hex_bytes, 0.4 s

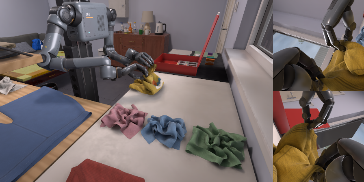R 46 338 809, 84 49 -24, 54 -65 54, 0, tips 17 44 120, 25 60 124, 6 61 125, -13 55 121. L 86 313 944, 74 49 -47, 3 66 75, 0, tips 16 -48 120, 25 -60 125, 6 -59 124, -13 -54 121. Base. Camera 1199, 0 47 88, 100 0 0

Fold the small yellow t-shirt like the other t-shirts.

80A7FC7E07B37A57FCFFF80080080080080080080080080080080080082381B7D884B7B0807FFF800800800800800800800800800800800800800800800
